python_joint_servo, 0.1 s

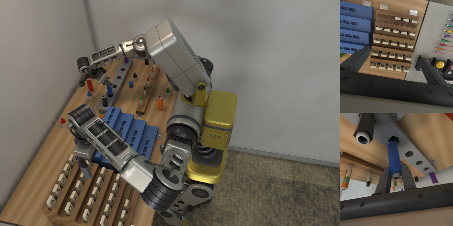R joints 100 14 -120 51 -80 102 -32, 541 -241 131, -24 -44 -87, 89 -45 -1, 23. L joints 12 126 15 113 134 -98 28, 290 342 361, 0 0 -100, 0 100 0, 110. Torso joints 432. Base. Camera -73 776 1159, 17 -65 -74, -97 -26 0
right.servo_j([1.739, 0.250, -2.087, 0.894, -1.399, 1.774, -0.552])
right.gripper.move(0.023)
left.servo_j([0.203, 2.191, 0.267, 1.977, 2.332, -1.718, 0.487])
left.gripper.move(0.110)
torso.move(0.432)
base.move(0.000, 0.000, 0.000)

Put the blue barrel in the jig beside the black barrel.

right.servo_j([1.732, 0.244, -2.091, 0.882, -1.409, 1.761, -0.564])
right.gripper.move(0.000)
